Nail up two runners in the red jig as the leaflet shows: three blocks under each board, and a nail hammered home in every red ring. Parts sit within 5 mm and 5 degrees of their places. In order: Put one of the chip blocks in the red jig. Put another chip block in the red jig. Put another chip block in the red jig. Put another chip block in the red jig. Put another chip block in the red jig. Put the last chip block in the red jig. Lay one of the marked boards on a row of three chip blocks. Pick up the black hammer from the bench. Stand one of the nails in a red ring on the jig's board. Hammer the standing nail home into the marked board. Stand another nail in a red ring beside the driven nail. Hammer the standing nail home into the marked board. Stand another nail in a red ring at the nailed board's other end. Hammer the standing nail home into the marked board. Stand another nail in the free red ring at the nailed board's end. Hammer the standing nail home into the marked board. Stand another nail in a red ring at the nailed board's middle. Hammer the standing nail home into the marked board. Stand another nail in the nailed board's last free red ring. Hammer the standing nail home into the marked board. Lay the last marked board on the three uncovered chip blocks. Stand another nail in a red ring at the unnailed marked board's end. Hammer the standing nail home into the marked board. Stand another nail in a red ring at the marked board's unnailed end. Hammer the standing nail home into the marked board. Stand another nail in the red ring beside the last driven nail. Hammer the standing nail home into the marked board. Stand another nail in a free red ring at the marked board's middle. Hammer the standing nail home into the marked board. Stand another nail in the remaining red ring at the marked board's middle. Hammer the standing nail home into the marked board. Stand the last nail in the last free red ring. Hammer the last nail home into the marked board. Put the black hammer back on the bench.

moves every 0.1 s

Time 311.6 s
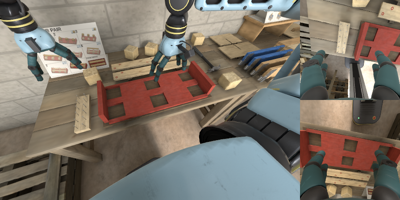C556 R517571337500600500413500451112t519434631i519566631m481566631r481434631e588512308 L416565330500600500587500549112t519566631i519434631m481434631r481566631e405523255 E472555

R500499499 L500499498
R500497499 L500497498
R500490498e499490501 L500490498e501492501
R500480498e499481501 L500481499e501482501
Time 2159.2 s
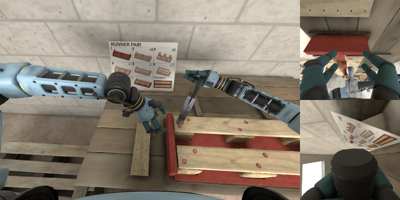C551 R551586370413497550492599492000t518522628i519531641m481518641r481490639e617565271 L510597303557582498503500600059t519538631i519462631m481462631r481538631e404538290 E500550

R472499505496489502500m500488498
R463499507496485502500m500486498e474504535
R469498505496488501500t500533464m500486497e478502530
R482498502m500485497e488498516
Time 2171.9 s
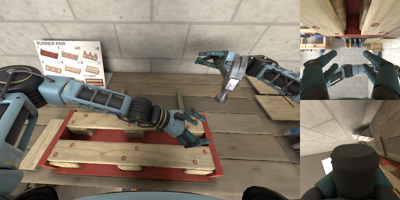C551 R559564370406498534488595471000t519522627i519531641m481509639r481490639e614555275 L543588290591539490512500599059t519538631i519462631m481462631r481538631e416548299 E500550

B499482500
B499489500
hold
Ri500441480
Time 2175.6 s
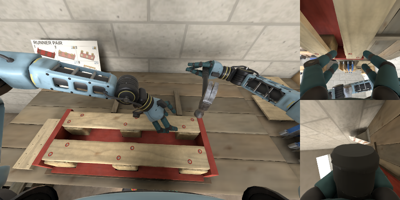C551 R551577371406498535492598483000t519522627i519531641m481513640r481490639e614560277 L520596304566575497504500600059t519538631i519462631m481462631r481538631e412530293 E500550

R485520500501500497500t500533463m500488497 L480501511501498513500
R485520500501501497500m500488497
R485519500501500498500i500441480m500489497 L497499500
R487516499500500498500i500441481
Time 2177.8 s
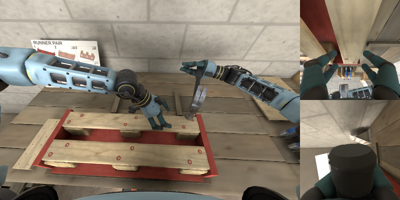C551 R545570372406496534490598482000t518522627i519531641m481516641r481490639e612562279 L514597307557582498503500600059t519538631i519462631m481462631r481538631e412528292 E500550

R507422503473498510500i500441480m500488498e502467503
R492543494509501494500i500442481m500488498e496516503
R478655487543504481500i500441480m500489498e485566504
R475691485558506476500i500441481m500501500e467589509
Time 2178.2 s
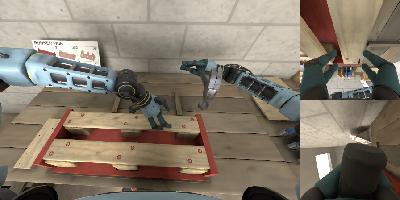C551 R542584371406497534495600496000t518522627i519531641m481505639r481489640e612561280 L515597308557582499503500600059t519538631i519462631m481462631r481538631e412529293 E500550

R486596490530504488500i500441480m500502500e484545503
R503458499485500504500i500450487m500501500e510480496
R518348507452496517500i500447485m500503500r500502500e526428495
R524311510441495522500i500445484m500502500r500502500e516418499 Le500501500
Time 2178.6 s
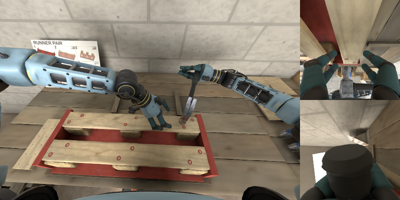C551 R543581371406497535494600493000t518522628i519531641m481519641r481488640e612564279 L515597307557582498503500600059t519538631i519462631m481462631r481538631e412529292 E500550

R511403503472497512500t500534462i500465494m500492499e506457500
R493539494514501494500i500469496m500492499e497517500
R478654488549505481500i500466495m500493499e484569505
R474689486560506477500i500459494m500498500e466590507
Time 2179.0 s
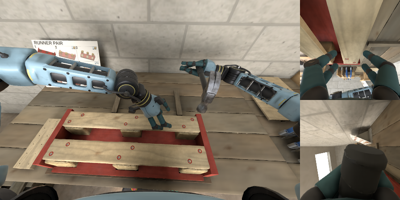C551 R542584371406496534495600500000t519526625i519537641m481510640r481489640e611561280 L515597308557582499503500600059t519538631i519462631m481462631r481538631e412528292 E500550

R486595490531505488500i500457494e484545502
R503458499486500504500i500453492m500499500e511478495
R520349506455495515500i500450491r500506499e527429493
R527311509444494522500i500447489m500498499r500506499e518417497 Le500502501
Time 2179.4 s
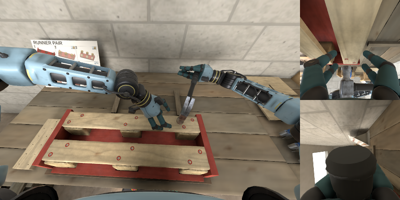C551 R544573372406495534491599488000t519524626i519535641m481521641r481488640e611564279 L515597307557582498503500600059t519538631i519462631m481462631r481538631e412528292 E500550

R514401502468497512500i500461495m500490499r500503499e507458500
R494538493510501495500i500458493m500490498e498515499
R478653488546505481500i500456493m500493498e484568505
R474689486559506476500i500451491m500497499e467589508
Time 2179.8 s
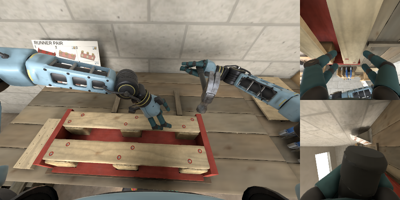C551 R542585371406496534495600500000t519525626i519536641m481509639r481490639e612561280 L515597308557582499503500600059t519538631i519462631m481462631r481538631e412529293 E500550

R487595490530504488500i500448489m500501500e483545502
R503458499486500504500i500446488r500499500e510479497
R518348507455496516500i500443486r500501500e527429492
R524310510444495522500i500441484r500503500e518417498 Le500503501
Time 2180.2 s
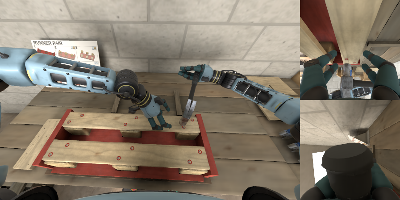C551 R544573372406495534491599487000t519524627i519534641m481519640r481487640e611564279 L515597307557582498503500600059t519538631i519462631m481462631r481538631e412528292 E500550

R511400503469497512500i500458493m500495500e507458498
R493537494510501495500m500494500e497515501
R478652488546505481500i500456492e485567503
R474689486560507476500i500451490m500496499r500499500e467589507
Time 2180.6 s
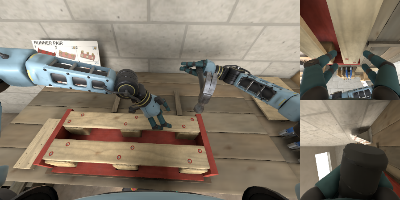C551 R542585371406496534495600499000t519525626i519536641m481513640r481490640e612561280 L515597308557582499503500600059t519538631i519462631m481462631r481538631e412529293 E500550

R486594490531505488500i500448489m500498499r500500499e484545502
R504457498486500504500i500445487m500495499e511479496
R520348506455495516500i500443486m500499500r500508499e527429493
R526310509444494522500i500440484e518417497 Le500502501
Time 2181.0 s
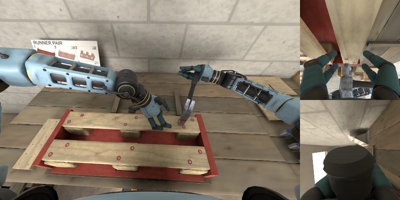C551 R544573372406495534491599488000t519524627i519534641m481520641r481489640e612564279 L515597307557582498503500600059t519538631i519462631m481462631r481538631e412529292 E500550

R513401503469497512500i500458493m500495499r500502500e507458498
R494537494510501495500i500454491m500493499e497515501
R479652488546505481500i500452490m500493499e485567504
R474688485559506476500i500448488e468588507
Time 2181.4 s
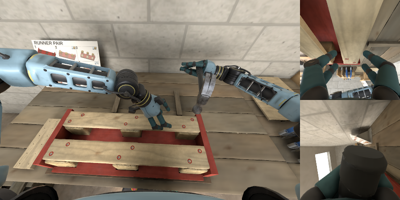C551 R542585371406496534495600500000t519524626i519535641m481513640r481490639e612561280 L515597308557582499503500600059t519538631i519462631m481462631r481538631e412529293 E500550

R486594490530505488500i500445487m500498500r500499500e484545502
R503463498488500504500i500443485m500497499e509481497
R513417502473498507500t501531464i500440483r500503500
R513452503481499503500r500505499
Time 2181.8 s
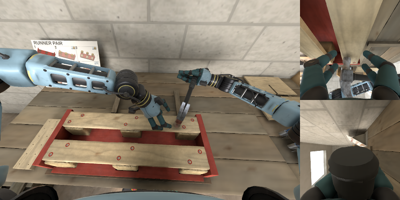C551 R543585370406497535496600497000t519524626i519534641m481517640r481487640e611566280 L515597307557582499503500600059t519538631i519462631m481462631r481538631e412529293 E500550

R506498502i500440482r500503500
R502510502496500499500m500494499
Rt500532463i500439481m500491499
R499497498i500440481m500488498
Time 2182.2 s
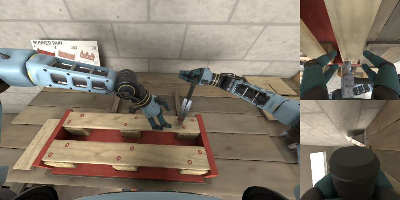C551 R544587371406499535497600496000t519524627i519534641m481517641r481490640e611565279 L515597307557582498503500600059t519538631i519462631m481462631r481538631e412529292 E500550

R499497497495500500500i500439481m500489498r500499500
R499497498493500500500i500440481
R499498499i500439481m500490498
R499498499493500501500i500440481m500488498r500499500
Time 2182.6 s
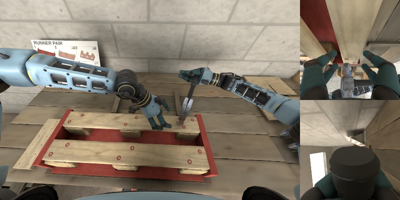C551 R544587371406500535497600494000t519524627i519533641m481514640r481489640e611565280 L515597308557582498503500600059t519538631i519462631m481462631r481538631e412529292 E500550

Rm500488498
hold
Rt499532463m500489498
R499494498m500488498e499496502 L499496498e501496500
